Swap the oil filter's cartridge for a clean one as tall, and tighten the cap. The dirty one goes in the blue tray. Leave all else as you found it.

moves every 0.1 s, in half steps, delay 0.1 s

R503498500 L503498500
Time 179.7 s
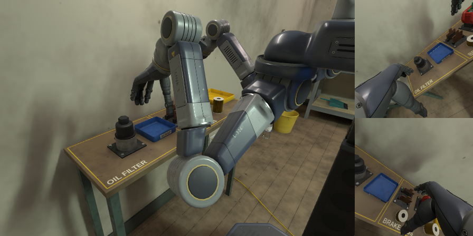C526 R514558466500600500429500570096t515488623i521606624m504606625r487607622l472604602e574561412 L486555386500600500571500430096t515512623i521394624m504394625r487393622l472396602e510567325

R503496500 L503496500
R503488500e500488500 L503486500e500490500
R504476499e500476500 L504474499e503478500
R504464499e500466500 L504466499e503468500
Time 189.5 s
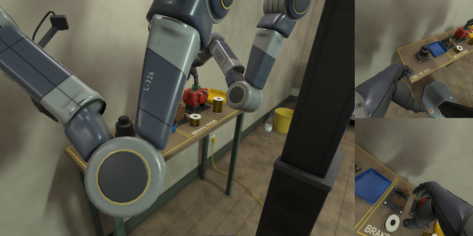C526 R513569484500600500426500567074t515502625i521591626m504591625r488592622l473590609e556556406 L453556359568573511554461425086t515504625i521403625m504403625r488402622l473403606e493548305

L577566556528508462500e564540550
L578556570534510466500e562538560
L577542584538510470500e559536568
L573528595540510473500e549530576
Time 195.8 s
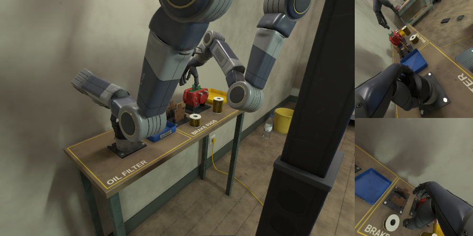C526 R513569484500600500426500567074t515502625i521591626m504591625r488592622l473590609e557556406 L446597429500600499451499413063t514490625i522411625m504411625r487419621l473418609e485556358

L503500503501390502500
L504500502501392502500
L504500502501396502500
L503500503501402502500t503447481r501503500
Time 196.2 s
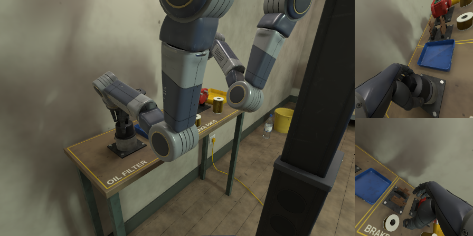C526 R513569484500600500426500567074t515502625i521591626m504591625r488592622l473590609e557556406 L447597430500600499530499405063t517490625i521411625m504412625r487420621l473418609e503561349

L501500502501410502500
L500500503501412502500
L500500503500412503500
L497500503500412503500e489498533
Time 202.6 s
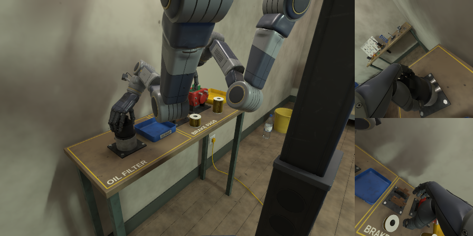C526 R513569484500600500426500567074t515502625i521591626m504591625r488592622l473590609e557556406 L445596431500600500574500567074t514496624i520406626m503407625r488414621l472409609e496552380

L506500498500610500500t502507500i501499500m501500500
L504500499500608500500t501500500i501504500l500498499
L502500499500608500500t501497500
L503498497500602500500
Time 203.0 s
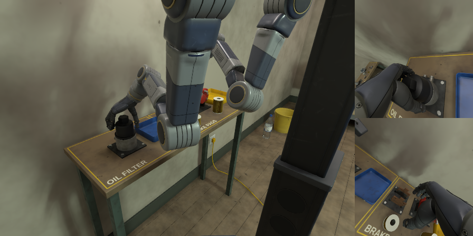C526 R513569484500600500426500567074t515502625i521591626m504591625r488592622l473590609e556556406 L446596431500600500599500489083t515503624i521405626m504405625r488405621l472407608e502560358

L503498497500592500500t500498500
L502500496500586500500
L500500497501586502500
L500498497501588502500
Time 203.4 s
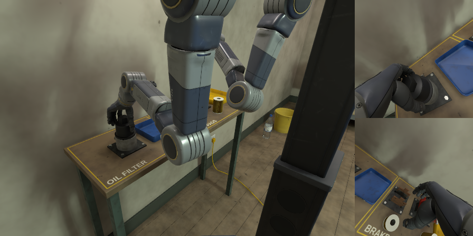C526 R513569484500600500426500567074t515502625i521591626m504591625r488592622l473590609e556556406 L447596430500600500562500422080t515501624i521405626m504406625r488405621l473407608e507562348

L500500497500592500500
L500500497500598500500e447494527
L500498497500604500500
L500498494500608500500t500499500i500499499r500501500l499500500
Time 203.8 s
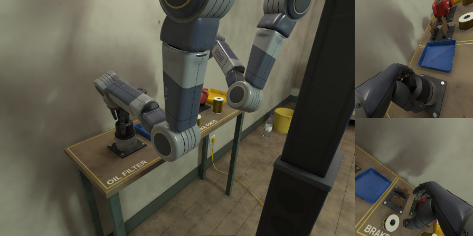C526 R513569484500600500426500567074t515502625i521591626m504591625r488592622l473590609e556556406 L446596430499600500493500400080t515501624i521405626m504406625r488405621l473407608e497560353

L500498497499610498500t500494500i500503499m500505500r500506500l500506501
L500500497499610498500l500506501
L500498497500580500500t500495500i500506500m500505500r500506500l500504500
L500496497500534500500t500495500i500507500m500505500r500505500l499500499
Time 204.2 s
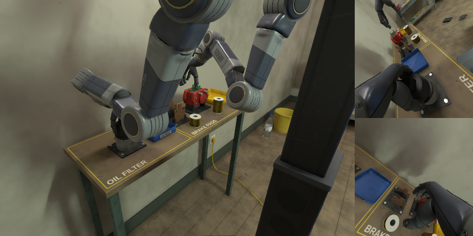C526 R513569484500600500426500567074t515502625i521591626m504591625r488592622l473590609e556556406 L446596430500600500430500429072t515496624i521408625m504410625r488411621l473416610e482554361

L503498497t500495500i500502500m500500499r500505500l499498499
Lt500495500m500499500r500505500l499497498
Lt500498500i500503501m500501500r500502500l499497498
L503500497500470500500t501486500i500510501m500506500l499497498
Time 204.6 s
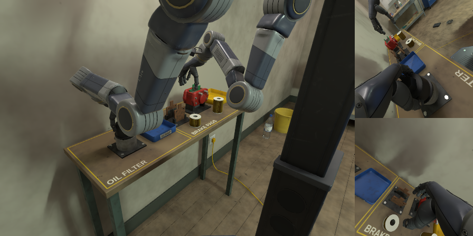C526 R513569484500600500426500567074t515502625i521591626m504591625r488592622l473590609e557556406 L446596429500600500424500435068t515492624i521409625m504409625r488417621l473418611e478552363

L504500499500426500500t502475497i500517500m500510499l499497498
L504500499500400500500t503467495i499519499m500510499l499497498
L506500500501392502500i499519499m500510499l499497498
L504500502501392502500i499520499m500511499r500501500l499498498
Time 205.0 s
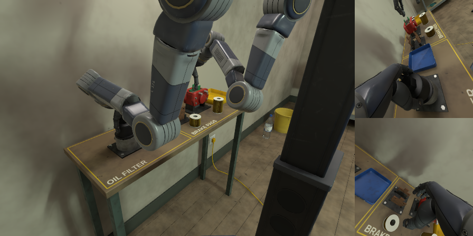C526 R513569484500600500426500567074t515502625i521591626m504591625r488592622l473590609e557556406 L446596429500600500482500402064t514490624i522411625m504411625r488417621l473418611e494560355

L503500503500392500500t505468494
L503500503500398500500
L501500502501406502500
L500498503501412502500
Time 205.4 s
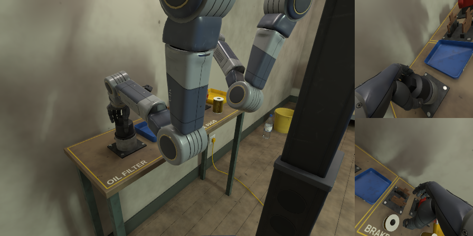C526 R513569484500600500426500567074t515502625i521591626m504591625r488592622l473590609e556556406 L447596430500600500556500417064t515490624i522411626m503411625r488417621l472416609e506562348

L501498504500412503500
L500500503500412503500e494498526
L498500504500408500500
L497500503500398500500
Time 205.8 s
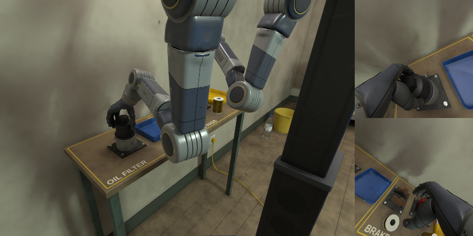C526 R513569484500600500426500567074t515502625i521591626m504591625r488592622l473590609e556556406 L447596430501600500596499470064t515490624i522411626m503412625r488417621l472416609e505561353

L497500503500392503500
L496500501500392503500
L494498500500390500500
L494498500500390500500
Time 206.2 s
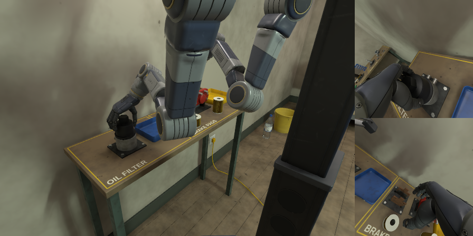C526 R514569484500600500426500567074t515502625i521591626m504591625r488592622l473590609e556556406 L446596431500600501586500550064t515491624i522412626m503412625r488417621l472416609e499556372

L494498500498390501500t502483499i499510500m501505500
L495498497500390500500t501500500i500499500m501500500
L497498497500442500500t501501500i500498500m500499500r500498500l500498500
L499498498499530498500t502502500i500497500m500497500r500497500l500497500
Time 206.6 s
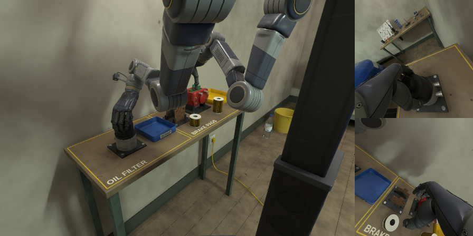C526 R513569484500600500426500567074t515502625i521591626m504591625r488592622l473590609e556556406 L446596431500600500535500594067t513493624i521410626m503411626r488417621l472416609e494546389

L502498499500588500500t502503500i500496500m500496500r500495500l500495500
L506498498500606500500t501510500i500493500m500493500r500489500l501493499
L507500496500610500500i500495500m500496500r500491500l501494498
L506500498500610500500t500506500i500499500m500499500l500494498
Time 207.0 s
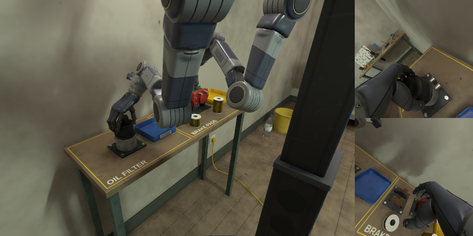C526 R513569484500600500426500567074t515502625i521591626m504591625r488592622l473590609e557556406 L446595431500600500590500544082t515502624i521404626m503404626r488407622l473408608e499557370

L504500499500608500500t500499500i500502500
L502500499500608500500m501501500
L503500497500604500500
L503498497500596500500
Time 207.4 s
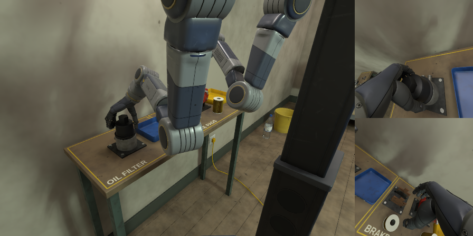C526 R513569484500600500426500567074t515502625i521591626m504591625r488592622l473590609e556556406 L446596431500600499596499473080t515501624i521406626m504405626r488406621l472405607e503561355

L502498496501590502500
L500500497501588502500
L500500497500588500500
L500498497500592500500
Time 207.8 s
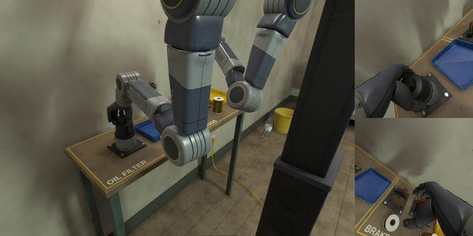C526 R513569484500600500426500567074t515502625i521591626m504591625r488592622l473590609e556556406 L447596430500600500550500413080t515501624i521406626m504405626r488406621l472404607e506562349

L500498497500598500500
L500500497500604500500e431486536
L500500497500608500500
L499498496500608500500t500495500i500504500m500505500r500506500l500504502
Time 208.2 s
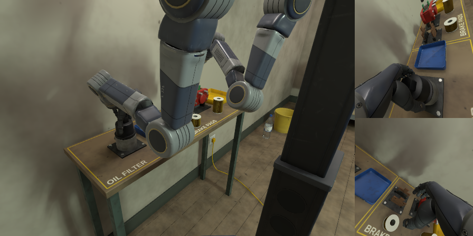C526 R513569484500600500426500567074t515502625i521591626m504591625r488592622l473590609e557556406 L446596430499600500474500404080t515501624i521406626m504405626r488406621l472404607e493559356

L500498497499608498500
L500498497499584498500t500495500m500505500
L500496497500540500500t500495500i500504500m500505500r500505500l500504501
Lt500495500i500499500m500500499r500505500l500507501
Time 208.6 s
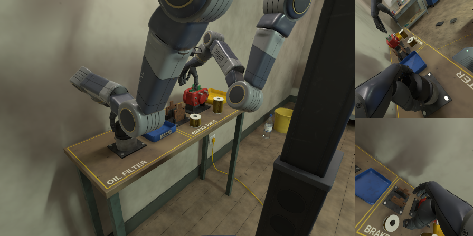C526 R513569484500600500426500567074t515502625i521591626m504591625r488592622l473590609e557556406 L446595430500600500424500435070t515495624i521409626m504410626r488412621l472409609e479552364

Lt500495500r500505500
Lt500501500i500499500m500500499r500501500
L502500499500474500500t501489500i500507500m500505500l500499500
L503500500500430500500t502477498i499514500m500509500
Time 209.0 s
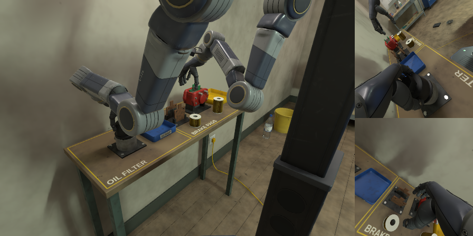C526 R513569484500600500426500567074t515502625i521591626m504591625r488592622l473590609e557556406 L446595429500600500426500433069t515493624i521408626m504409625r488416621l472415609e479552364

L506500500500402500500t502467495i499518500m500510500
L506498500501392502500
L504498502501394502500t502468494i499518499m500511499r500502500l500501500
L504500505501398502500t503469494
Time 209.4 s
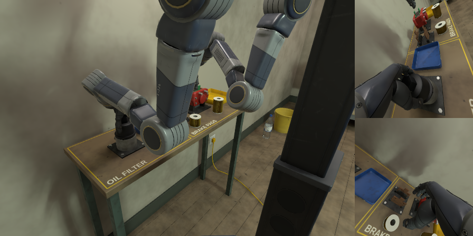C526 R513569484500600500426500567074t515502625i521591626m504591625r488592622l473590609e557556406 L447595429500600500500500400064t514490625i521410626m504410625r488415621l472414609e498560353

L501500504500402500500i499519499m501512499
L501498504500408500500
L501498504500412503500
L500498503500412503500
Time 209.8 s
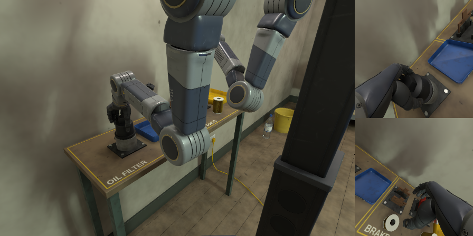C526 R513569484500600500426500567074t515502625i521591626m504591625r488592622l473590609e556556406 L447595430500600500566500425064t515490625i521411626m504411625r488417621l472415609e507561348

L498498504501410502500e495498525
L498500504500406500500
L497498503500398500500
L496498501498392501500
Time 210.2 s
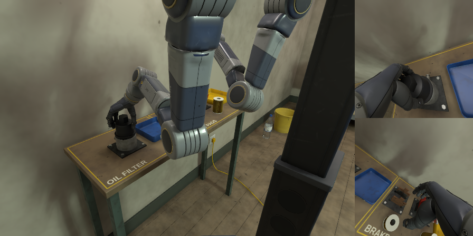C526 R513569484500600500426500567074t515502625i521591626m504591625r488592622l473590609e556555406 L447595430501600500599500488064t515491624i521411626m504411625r488417621l472415609e504561356

L496498501498390501500e477476599
L494498500498390501500
L494498500500390500500
L495498497500390500500t502481498i500509500m500505499
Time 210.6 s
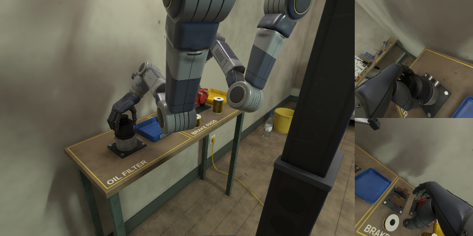C526 R514569484500600500426500567074t515502625i521591626m504591625r488592622l473590609e556556406 L446595431500600501575500566064t513491624i521412626m504412625r488417621l472415609e499554377

L496498495499390498500t501498500i500501500m500501500
L497498497499434498500t502501500i500498500m500499500r500498500l500498500
L500498497499520498500t502502500i500497500m500497500r500497500l500499500
L503498497499584498500t502503500i500496500m500496500r500495500l500496500
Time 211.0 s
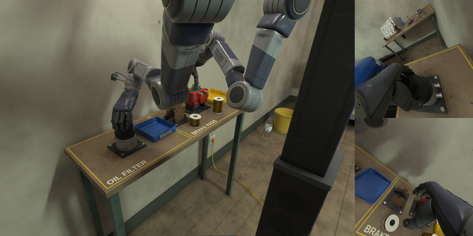C526 R513569485500600500426500567074t515502625i521591626m504591625r488592622l473590609e556556406 L445595431499600500545500589069t513494624i521410626m504410625r488415621l472413609e496548387

L506498498499606498500t501509500i500493500m500493500r500490500l500493498
L506498498500610500500t501509500i500495500m500496500r500491500l500492498
L504498499500610500500t501506500i500499500m500499500
L504500499500608500500t501500500
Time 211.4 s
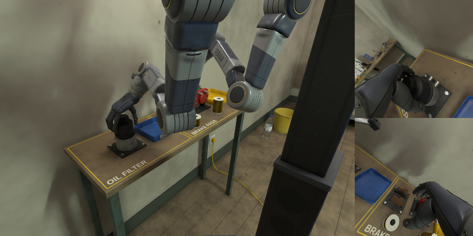C526 R514569484500600500426500567074t515502625i521591626m504591625r488592622l473590609e557556406 L446595431500600500593500537083t515503624i521404626m504404625r488406621l472405607e500556371

L504500499500608500500
L503498497500604500500t500498500
L503498497500598500500l500498499
L502498496500592500500
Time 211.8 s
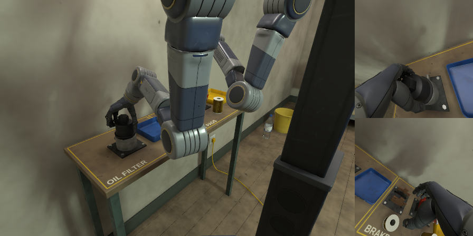C526 R513569484500600500426500567074t515502625i521591626m504591625r488592622l473590609e556556406 L447595431500600499591499458080t515501624i521406626m504405625r488405621l472406608e505561352

L502500496500588500500
L500500497502586499500
L500500497502590499500
L500500497500598500500e451494523
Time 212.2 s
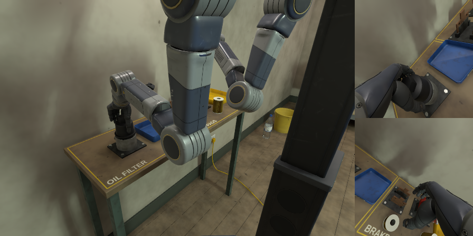C526 R513569484500600500426500567074t515502625i521591626m504591625r488592622l473590609e556556406 L447595430500600499544499410080t515501624i521406626m504405625r488405621l473407608e507562349

L500498497500604500500
L498498494500606500500
L500498497500608500500
L499498498500610500500
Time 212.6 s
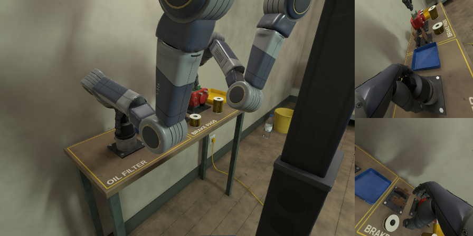C526 R513569484500600500426500567074t515502625i521591626m504591625r488592622l473590609e556556406 L446595430500600500466499406080t515501624i521406626m504405625r488405621l473407608e493559356

L499498498500610500500t500494500i500504500m500505500r500505500l500506502
L500498497500608500500
L500498497500586500500t500494500m500505500r500505500l500506501
L502496499500544500500t500494500i500503500m500505500r500505500l499501499
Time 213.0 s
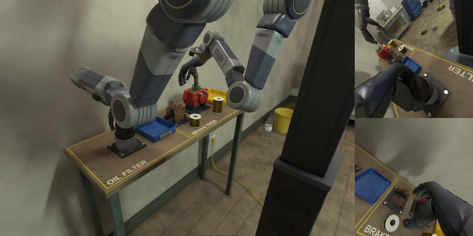C526 R513569484500600500426500567074t515502625i521591626m504591625r488592622l473590609e557556406 L446595430500600500406500466071t515496624i521409626m503409625r488410621l473415610e472546370

Lt500494500i500499500m501500500r500505500l499499499
Lt500495500r500505500l499497498
L500500497t500495500i500502500m501502500r500502500l499496498
Lt501483499i499509500m500507499
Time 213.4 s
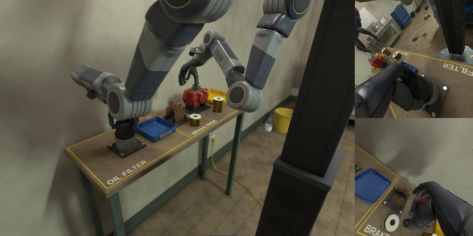C526 R513569484500600500426500567074t515502625i521591626m504591625r488592622l473590609e557556406 L446595429500600500404500471068t515492624i521409626m504409625r488415621l473417611e471545370

Lt502472497i499516500m500511499
L503498500500478500500t503468495i499517500m500512499
L504498499500436500500t503468494i499518499m500513498r500501500l499498498
L506500500500404500500m500513499
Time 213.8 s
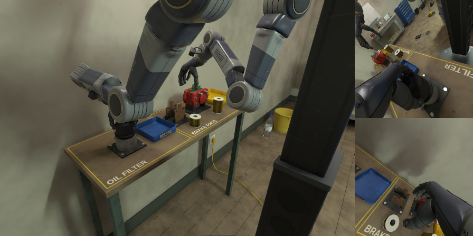C526 R513569484500600500426500567074t515502625i521591626m504591625r488592622l473590609e557556406 L446595429500600500413500450064t516490624i521410626m503410625r488415621l473416611e475549367

L506500500500392500500
L506500500501390502500
L505500503501390502500
L503500503500394500500
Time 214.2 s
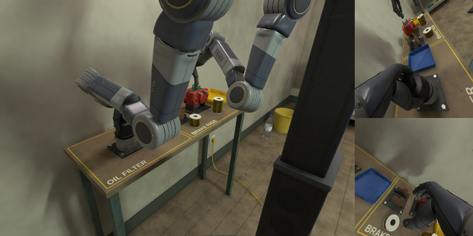C526 R513569484500600500426500567074t515502625i521591626m504591625r488592622l473590609e556556406 L447595429499600500479499402064t516490624i521411625m503411625r488416621l472415609e494559356

L503500503500398500500
L503500503501402502500
L501500504501408502500
L500498503500412500500
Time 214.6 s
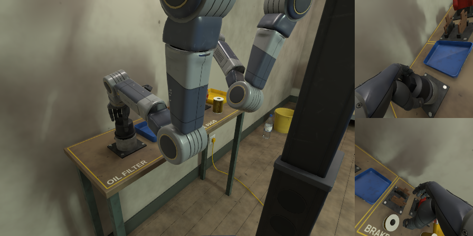C526 R513569484500600500426500567074t515502625i521591626m504591625r488592622l473590609e556556406 L447595430499600499544500410064t516490624i521411625m503411625r488416621l472415609e504561349

L500498503502412499500
L497500503501410502500
L497500503501406502500t500468494e490496543
L496498501500398500500
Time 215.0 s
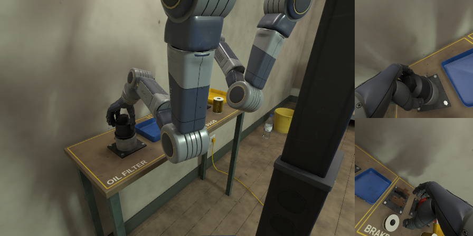C526 R513569484500600500426500567074t515502625i521591626m504591625r488592622l473590609e556556406 L447595431500600500594500466064t516491624i521411625m503411625r488416621l472415609e505561352

L496500501500392500500
L496500498498390501500
L495498497498390501500
L495498497500390500500
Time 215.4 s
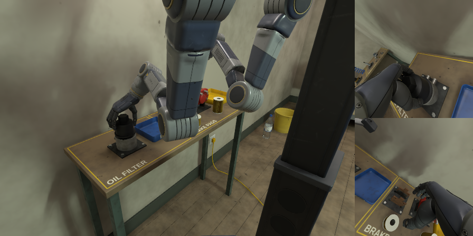C526 R513569484500600500426500567074t515502625i521591626m504591625r488592622l473590609e556556406 L446595431500600500593500537064t514491624i521412625m503411626r488416621l472415609e501558366

L496498495499388498500t502480498i500510500m501507499
L498498494499388498500t501497500i500502500m500501500
L500498494499426498500t501501500i500499500m500499500r500499500l500499500
L502498496499512498500t501502500i500497500m500498500r500497500l500497500
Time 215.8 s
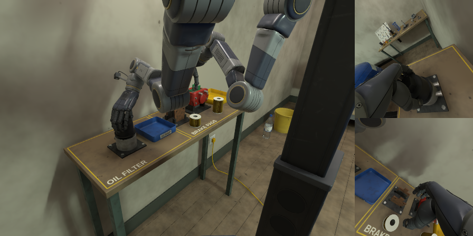C526 R513569484500600500426500567074t515502625i521591626m504591625r488592622l473590609e556556406 L445595431499600500535500594067t512492624i522411625m503410626r488416621l472415609e495546389

L502498496499580498500t501503500i500496500m500497500r500496500l500495500
L506500495499604498500t501507500i500494500m500494500r500492500l500492498
L507500496499608498500t501510500i500494500m501494500r500492500l500492498
L506500498500610500500t501507500i499498500m501498500l500495498
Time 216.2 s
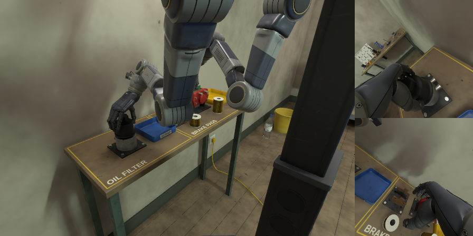C526 R513569484500600500426500567074t515502625i521591626m504591625r488592622l473590609e557556406 L446595431500600500582500557077t514497624i522406625m503406626r488410621l472408608e499554377

L504500499500608500500t501502500i499501500m501501500
L503500497500608500500
L503498497500606500500t500498500i500501500
L503498497500598500500
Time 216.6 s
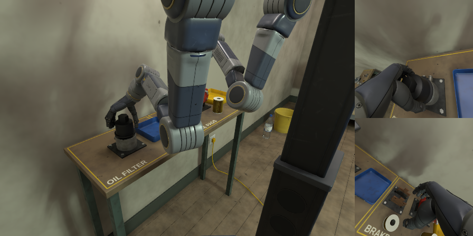C526 R513569484500600500426500567074t515502625i521591626m504591625r488592622l473590609e556556406 L447595431500600499595500467081t515502624i521405625m504405626r488406621l472404607e505561353

L502500496500590500500
L502500496500588500500
L500498497500588500500
L500500497500590500500
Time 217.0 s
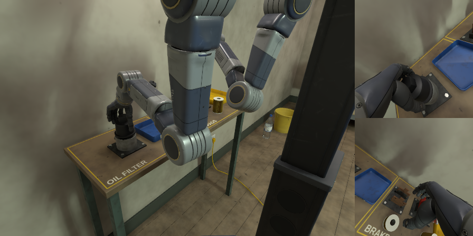C526 R513569484500600500426500567074t515502625i521591626m504591625r488592622l473590609e556556406 L447594430500600499552499415080t515501624i521405625m504405626r488406621l472404607e506562349

L500500497500596500500e453494522
L500498497502602499500
L499500496500606500500
L500498497500610500500
